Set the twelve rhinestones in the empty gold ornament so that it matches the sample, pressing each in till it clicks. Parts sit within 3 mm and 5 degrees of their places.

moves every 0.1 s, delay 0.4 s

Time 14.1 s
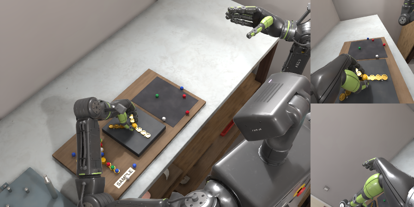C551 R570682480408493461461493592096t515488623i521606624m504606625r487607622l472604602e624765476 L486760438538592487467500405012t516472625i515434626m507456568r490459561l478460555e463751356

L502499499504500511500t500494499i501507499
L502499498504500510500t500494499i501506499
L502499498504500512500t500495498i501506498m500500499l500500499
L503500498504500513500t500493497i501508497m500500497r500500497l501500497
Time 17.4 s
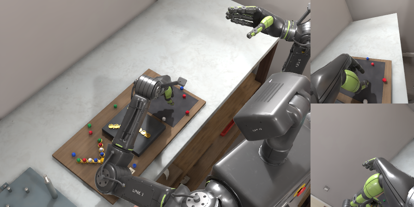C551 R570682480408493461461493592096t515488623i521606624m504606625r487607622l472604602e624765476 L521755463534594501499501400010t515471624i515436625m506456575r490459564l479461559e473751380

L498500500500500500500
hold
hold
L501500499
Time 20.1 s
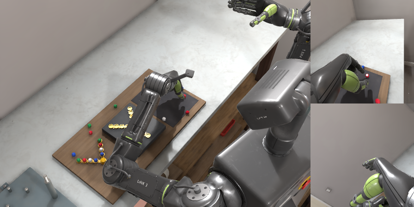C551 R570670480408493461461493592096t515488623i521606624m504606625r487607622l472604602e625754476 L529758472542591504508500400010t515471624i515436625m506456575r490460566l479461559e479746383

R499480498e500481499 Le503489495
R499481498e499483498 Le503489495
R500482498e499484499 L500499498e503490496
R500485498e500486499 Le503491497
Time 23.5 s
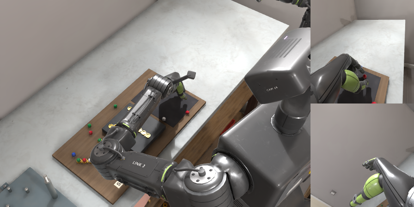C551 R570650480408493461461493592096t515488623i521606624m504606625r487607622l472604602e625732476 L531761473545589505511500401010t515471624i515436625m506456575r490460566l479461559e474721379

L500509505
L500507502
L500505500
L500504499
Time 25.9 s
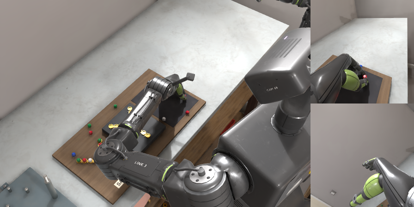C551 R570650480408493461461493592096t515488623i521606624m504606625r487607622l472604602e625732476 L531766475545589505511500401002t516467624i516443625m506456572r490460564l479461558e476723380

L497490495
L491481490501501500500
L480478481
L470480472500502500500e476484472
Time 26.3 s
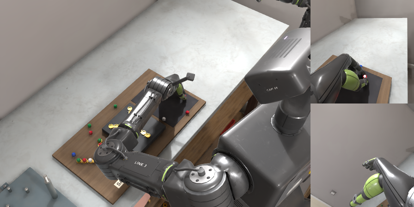C551 R570650480408493461461493592096t515488623i521606624m504606625r487607622l472604602e625732476 L531766475545589505511500401002t515466625i516443626m506456569r490460561l479460555e476723380

L465484467
L464488465500502500500
L464492464500503500500t501493498i500506498
L463494465500503500500t502492498i501507498m500500499r499499499l500500499
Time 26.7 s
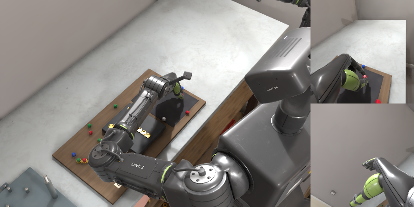C551 R570650480408493461461493592096t515488623i521606624m504606625r487607622l472604602e625732476 L527760471545589505510500401002t515466625i516443626m506456568r490459561l479460555e471720375

L463496465500503500500i501508498r499499498
L463498465500503500500t501491498m500500498l500499498
L464500465i501509497m500500498r500499498e494490462
L466503467499502499500m500500498e496491465
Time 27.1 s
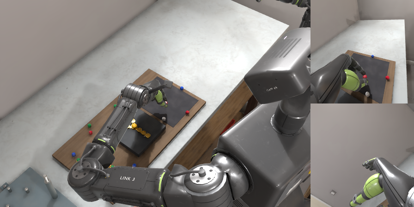C551 R570650480408493461461493592096t515488623i521606624m504606625r487607622l472604602e625732476 L511755456545589504507501400002t515466625i516443626m506456568r490459561l479460555e462715358

L474505475t501494498i501506498
L482507483500501500500i501505498m500500501
L491505491r500501501l500501501
hold
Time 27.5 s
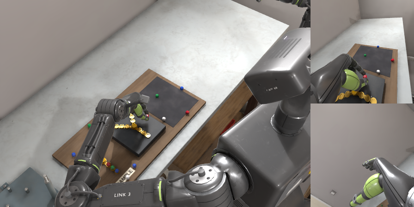C551 R570650480408493461461493592096t515488623i521606624m504606625r487607622l472604602e625732476 L495754440545589502504501400001t515466625i516443626m506456566r490458559l478459553e458711340

Lm500500501r500501502l501501502
hold
hold
hold
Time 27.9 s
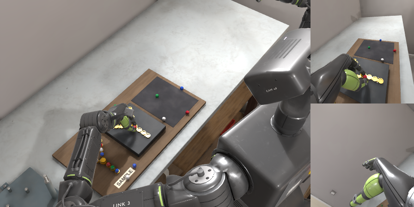C551 R570650480408493461461493592096t515488623i521606624m504606625r487607622l472604602e625732476 L486757432546589501502500400002t515466625i516443626m506456566r490458558l478459553e458710332

L506500499
L511502499
L510504500
L507505501
L504505501
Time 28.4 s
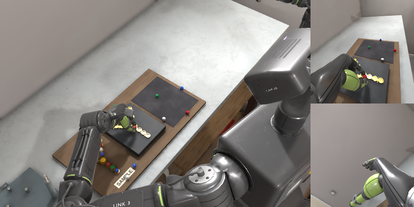C551 R570650480408493461461493592096t515488623i521606624m504606625r487607622l472604602e625732476 L486757432545589501502500400002t515466624i516443626m506456567r490459560l479460555e458710332

L502504501
L501503501
L500502500
L500501499
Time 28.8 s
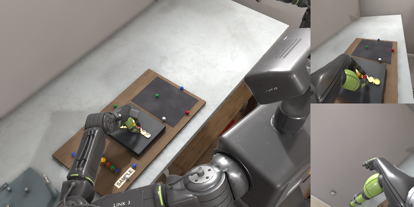C551 R570650480408493461461493592096t515488623i521606624m504606625r487607622l472604602e625732476 L490759433545589501502500400002t515466624i516443626m506456567r490459560l479460555e458711333

hold
hold
Lt501497499i500503499
Lt500501500i500501500
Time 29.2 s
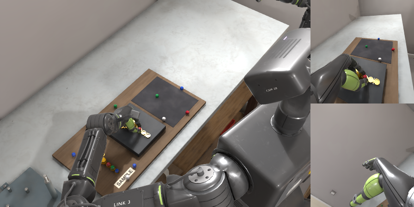C551 R570650480408493461461493592096t515488623i521606624m504606625r487607622l472604602e625732476 L490761433546589501502500400002t516466624i516443626m506456567r490459560l479460555e458712333

Lt500502500i500498500
Lt500504500i500496500
Lt500504500i500496500
Lt500503500i499496500
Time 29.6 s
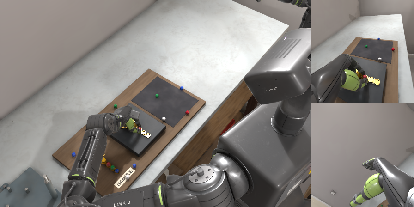C551 R570650480408493461461493592096t515488623i521606624m504606625r487607622l472604602e625732476 L490761433545589501502500400002t516466624i516442626m506456567r490459560l479460555e458712333

Lt499500500m500501503r500500502l500500502
Lm500502504r500501503l500500503
L501496499500500503500m500501505r500502503
L503491499500500508500t500499500r500501503
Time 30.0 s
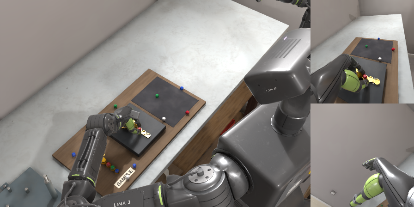C551 R570650480408493461461493592096t515488623i521606624m504606625r487607622l472604602e625732476 L490761433545589501502500400008t516470624i516439626m506456567r490459560l479460555e458712333

L504489498500500512500t500495500i501507500m500499503r500500503l500501502
L504491498499500514500t500495500i501507500
L503493499499500515500t500495500i501507500
L503496500500500515500t500495500i501507499
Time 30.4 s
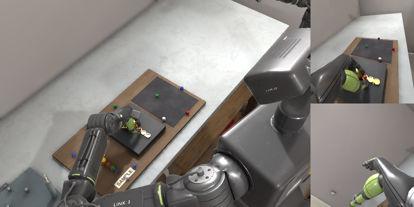C551 R570650480408493461461493592096t515488623i521606624m504606625r487607622l472604602e625732476 L490760433542591501502500400008t515470624i515437626m506457572r490460564l479460558e458712333

L503499499500500516500t500495500i501506499
L504501499499500518500t500495500
L503500500500500515500t500495500i500502500
Lt500498499
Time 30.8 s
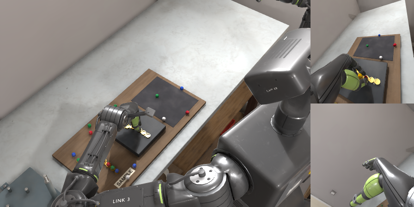C551 R570650480408493461461493592096t515488623i521606624m504606625r487607622l472604602e625732476 L491757433522598501502500400000t515465624i516444626m506456574r490460566l478461559e457708335

L501499499t501493498i501507498m500500498r500500498l501500499
Lt501491497i502510497m500500497r500500497l501500497
Lt500494498i501506498m500500497
L500501499m500500497r500500497
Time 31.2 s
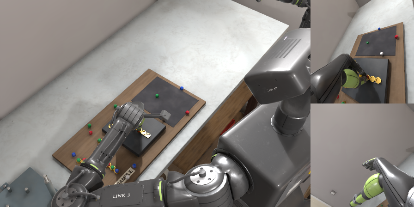C551 R570650480408493461461493592096t515488623i521606624m504606625r487607622l472604602e625732476 L491757433500600501502501400000t515460625i517448626m506456574r490460566l478461559e457709339

L500503499t500495499i500503499m500500497r500499498l500499498
L500507499t500496499i500501500m500500499r500499499l500499500
L500512499m500500501r500499501l500500501
L500513499t501489497i501507497m499500500r500499500l500499500
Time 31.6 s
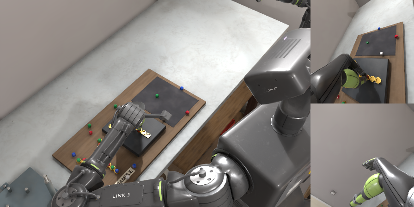C551 R570650480408493461461493592096t515488623i521606624m504606625r487607622l472604602e625732476 L491757433500600501502501400000t515460625i517450625m506456571r490460563l479461557e457709340

L500512498i501508497m500500497r500499498l500499498
L500512498498500500500
Lr500500497l500500498
Lm500499498r500500497l500500498
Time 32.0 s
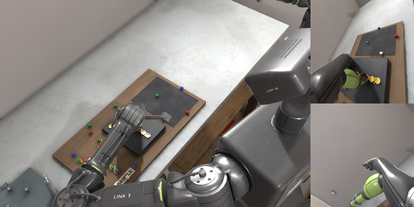C551 R571649479408493461461493592096t515488623i521606624m504606625r487607622l472604602e625732476 L491759434500600502502502400000t514462625i517450625m506456570r490459563l479460557e458710339

L499506497
L499496497
L502489505499499498500t501495499i501504499e498493507
L508484519501497495500t500501500i500499500m500501503r500500502l500501502
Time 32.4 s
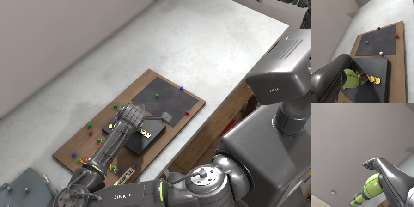C551 R571650479408493461461493592096t515488623i521606624m504606625r487607622l472604602e625732476 L491759434500600502502502400000t514462625i517451625m506456567r490459560l478459554e458710340

L513486531502495491500t500512500i498486501m500501505l500501504
L517492539502494488500i499489499m500500506r500501506
L518498543502492486500i499488500m500500505l500500503
L517502544503491484500i499494500m500501503r500501505
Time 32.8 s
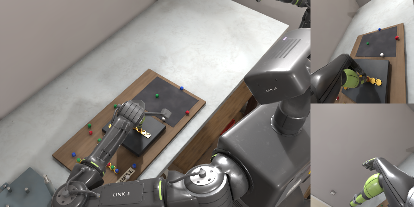C551 R570650480408493461461493592096t515488623i521606624m504606625r487607622l472604602e625732476 L492756436502600500503500400000t514460625i517449625m506455566r490459558l478459553e457708341

L515506542503491484500t501501499m500500502l501500502
L514510541503491485500m500500501
L510514535503492487500m500500501e516514524
L505515523502494490500l500501501
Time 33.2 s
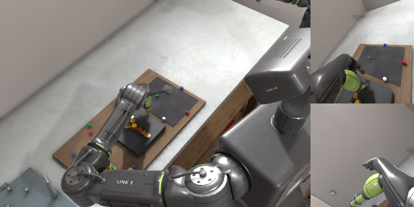C551 R570650480408493461461493592096t515488623i521606624m504606625r487607622l472604602e625732476 L500754454521598504514501401009t514471625i516438625m506456572r490460564l478460557e460711356

L502512512502496494500
hold
L499500499
L499499499500500500500
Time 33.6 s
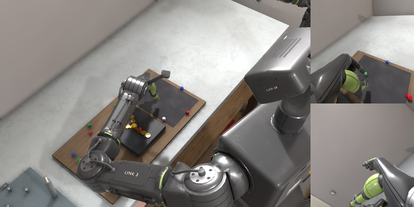C551 R570650480408493461461493592096t515488623i521606624m504606625r487607622l472604602e625732476 L506759471540591511526500403010t515471624i515435626m506456574r490460566l479460559e467718368

hold
L500499499
L500502500
L500506504
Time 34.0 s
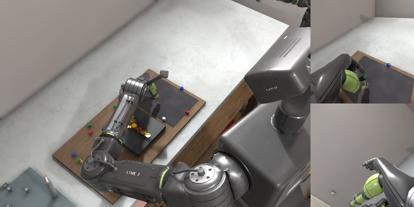C551 R570650480408493461461493592096t515488623i521606624m504606625r487607622l472604602e625732476 L506761473543589513528500404010t515472624i515435626m506456574r490460566l479461559e469721370

L500508505
L499508503
L500506501
L500505500
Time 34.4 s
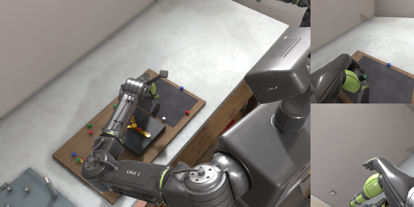C551 R570650480408493461461493592096t515488623i521606624m504606625r487607622l472604602e625732476 L506762474543589512528500404010t515472624i515435626m506456574r490460566l479461559e469721370

hold
L500501498
hold
Lt500499501
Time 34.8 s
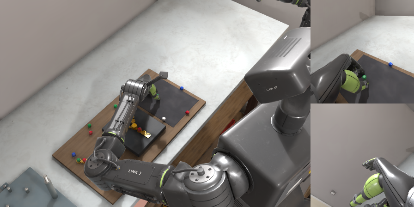C551 R570650480408493461461493592096t515488623i521606624m504606625r487607622l472604602e625732476 L506766476543589512528500404010t515472624i515435626m506456574r490460566l479461559e470722372

hold
Lt500496501i501506500
L500500499t500495500
L500500499t500494500i501506500
L500500499t499493499i500506500
Lt499494500i500506500
Lt499496499i500503499
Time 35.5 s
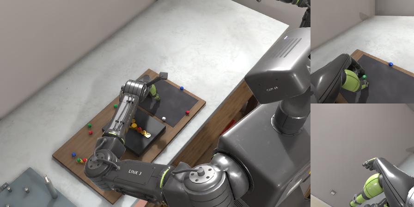C551 R570650480408493461461493592096t515488623i521606624m504606625r487607622l472604602e625732476 L506766476543589513528500404008t516470625i515438626m506457574r490460566l479461559e471722372

Lt500492497i501507497m500500498r500500499l500499499
Lt500491496i502508496m500500497r500500497l501500497
Lt500489497i502510497
L499494496t499491498i501508498m500500497r500500497l501499497
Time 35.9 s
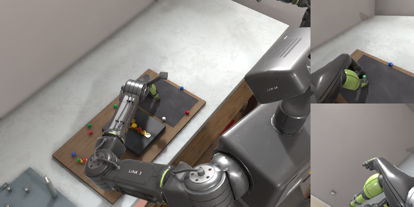C551 R570650480408493461461493592096t515488623i521606624m504606625r487607622l472604602e625732476 L506766476543589512528500404002t516466626i516442627m506457574r490460566l479461559e471722372

L498485492501502500500i501507498m500500497r500500497l500500498
L494478483501504500500t500493498m500500497l500499498
L489476469500505500500i501507498m500500497r499499498
L486480459500506500500t502493498m500500499
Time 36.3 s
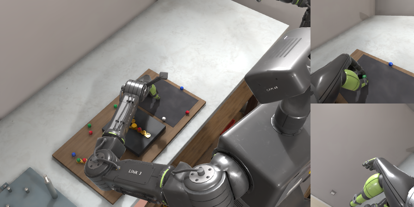C551 R570650480408493461461493592096t515488623i521606624m504606625r487607622l472604602e625732476 L506766475543589512528500404001t516466625i516443626m506456572r491460563l479461557e471722372

L485486455500508499500e482487461
L485491453500509499500i501508498
L484494452500509500500t501492498m500500499
L484497453500508500500t501491498i501509497r500499499l500500499
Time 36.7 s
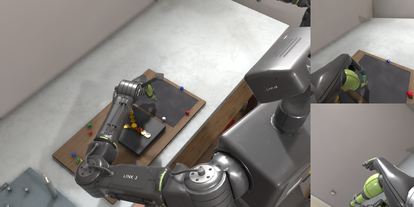C551 R570650480408493461461493592096t515488623i521606624m504606625r487607622l472604602e625732476 L502757466543589510522501403001t515466625i516442626m506456568r490460560l479460554e466719365

L484501454500507500500t501490498i502510497m500499498r500499498l500499499
L487504460499506499500t501490497m500499498l500499498
L491507471499505499500r500499498
L495507483t501491497i501508497
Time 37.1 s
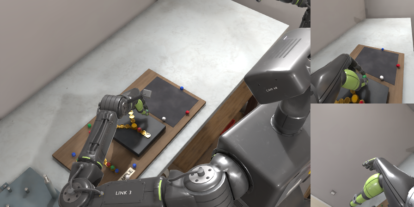C551 R570650480408493461461493592096t515488623i521606624m504606625r487607622l472604602e625732476 L496754445544589505510501401001t515466625i516443626m506456568r490459560l479460554e459714346

L498503493500501500500t501493498i500506498r500500501l501500501
Lm500501501l501501501
Lm500501502l500501502
Lr500500501
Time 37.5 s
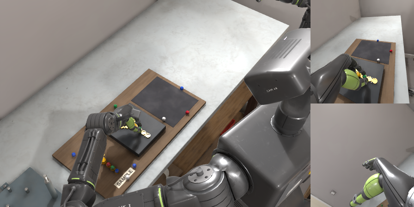C551 R570650479408493461461493592096t515488623i521606624m504606625r487607622l472604602e625732476 L491757430545589501502500400001t515466625i517443626m507455566r490458558l478459552e459712331

hold
L502499500
L506500501
L511501502
L511503501
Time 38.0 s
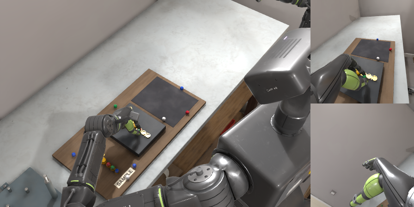C551 R570650480408493461461493592096t515488623i521606624m504606625r487607622l472604602e625732476 L490757429545589501502500400001t516466625i516443626m507456567r490458559l478460554e459712329

L507505500
L503505500
L501504500
L501503499
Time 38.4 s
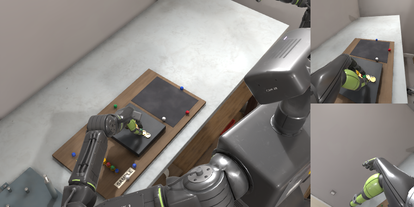C551 R570650480408493461461493592096t515488623i521606624m504606625r487607622l472604602e625732476 L493757430545589501502500400001t516466625i516443626m507456567r490458560l478460554e459713330

L501503499
L500502499
hold
hold
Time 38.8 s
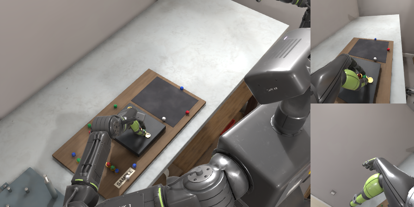C551 R570650480408493461461493592096t515488623i521606624m504606625r487607622l472604602e625732476 L494760430545589501502500400001t516466625i516443626m507456567r490458560l478460554e459714331

Lt500497499i500504499
Lt499500500i500501500
Lt500502500i500498500
Lt500504500i500496500
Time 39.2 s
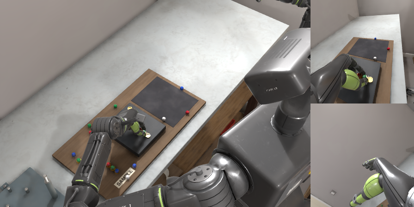C551 R570650480408493461461493592096t515488623i521606624m504606625r487607622l472604602e625732476 L495761430545589501502500400001t516466625i516443626m507456567r490458560l478460554e460714330

Lt500506499i499493499m500500502r500501502l500500501
Lt499504500m500501503r500500502l500500502
Lt499501499i499497499m500500505r500500503
Lt499498500i500501500m500501503r500500503l500500502
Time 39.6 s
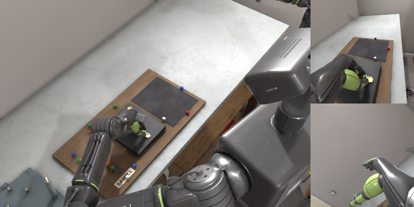C551 R570650480408493461461493592096t515488623i521606624m504606625r487607622l472604602e625732476 L494761430545589501502500400004t516467625i516441626m507456567r490458560l478460554e460714330

L501495499500500503500t500498500m500500502
L502490499500500508500i500501500m500500502r500500502l500500502
L503488499500500512500t500495500i501506500r500501502l501501503
L503490499500500514500t500495500r500501502
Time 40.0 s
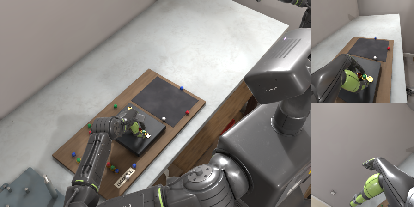C551 R570650480408493461461493592096t515488623i521606624m504606625r487607622l472604602e625732476 L494761430545589501502500400010t515471624i515436625m507457571r490459562l478460556e460714330

L503494500500500515500t500495500i501506500
L503497500499500515500t500495500i501506500
L503499499499500514500t500495500i500506500
L503500499500500515500t500495500i501506500
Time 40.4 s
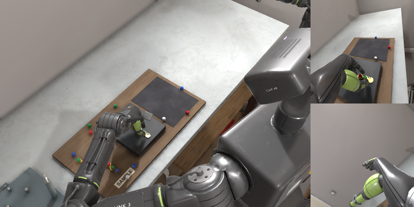C551 R570650480408493461461493592096t515488623i521606624m504606625r487607622l472604602e625732476 L495758430533594501502500400005t515468625i516439626m507457574r490459565l478460559e459712331

L503501499500500513500t500495500i500504499
L502503500500500508500t500497499i501505499
L501507500500500504500t500492497i501508497m500500498r500500498l500500498e500501504
L500512499500500502500t500495498i500503499r500500497l500500497
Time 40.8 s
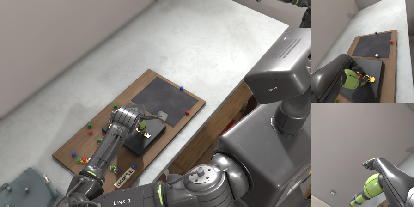C551 R570650480408493461461493592096t515488623i521606624m504606625r487607622l472604602e625732476 L495757430511599500502500400000t515462625i516446626m507457574r490460566l479461560e458712335

L500513498t501490497i502509497m500500497
Lm500500497r500500497l501499497
Lm500500497r500500497
L499512498i501508497m500500497l501499498
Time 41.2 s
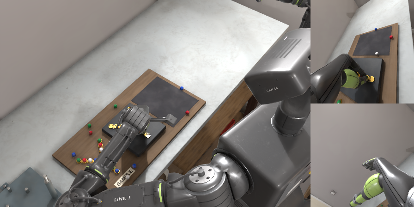C551 R570650480408493461461493592096t515488623i521606624m504606625r487607622l472604602e625732476 L495759431500600501502501400000t515461625i517450625m507457573r490460565l479461559e458712338

Lm500500497r500500497l500500498
L499506497
L499496497m500500497r500499498l500500498
L499489492500497497500t501492497i501505498m500500499
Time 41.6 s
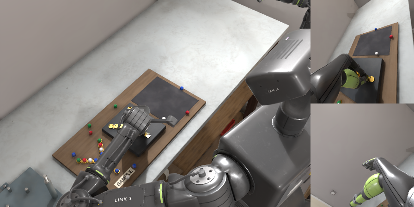C551 R571649479408493461461493592096t515488623i521606624m504606625r487607622l472604602e625732476 L495759431499600502502502400000t515461625i518451625m507457569r490460561l479460556e458713338

L497486482502492493500t500499499i499497500m500500503r500500502l500500502
L495489471503489489500t500507500i497486502m500500506r500501504l500501504
L493494462504487488500t500509500i497484501m500500506l500501503
L492499458504486488500i498486501m499500505
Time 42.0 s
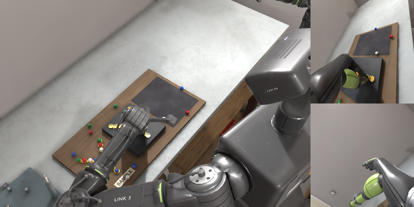C551 R570650480408493461461493592096t515488623i521606624m504606625r487607622l472604602e625732476 L495758430500600501503501400000t515461625i518451625m507457566r490460559l479460553e458712338

L491502458503486487500i499489500r500500502l500500502
L491505460503487487500i500496499r500500502
L491508463503487488500
L492511471503487488500r500500502l501500502
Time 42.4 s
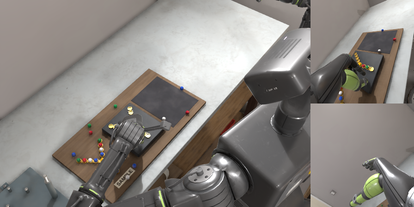C551 R570650480408493461461493592096t515488623i521606624m504606625r487607622l472604602e625732476 L493754417515599507521504402004t515468625i515441627m507457572r490460562l478461556e459708322

L493513483504487488500
L495511493503490491500
L498505498
hold
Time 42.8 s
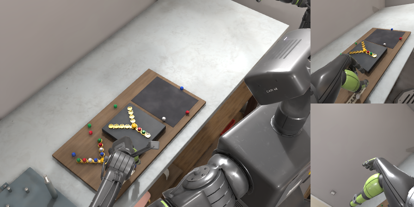C551 R570650479408493461461493592096t515488623i521606624m504606625r487607622l472604602e625732476 L490757401531593517541502409009t515471625i516436625m506457574r490460564l478461558e466698299

hold
hold
L501500500500499500500
hold
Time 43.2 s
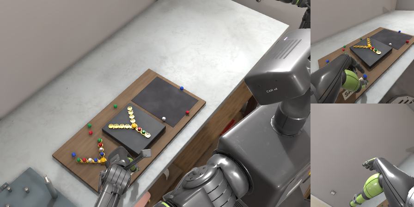C551 R570650479408493461461493592096t515488623i521606624m504606625r487607622l472604602e625732476 L488760398539589524551500414010t515471625i516436625m506457574r490460566l479461560e469694294

L500502502
L500505505
L499508506
L498508505
L498508503
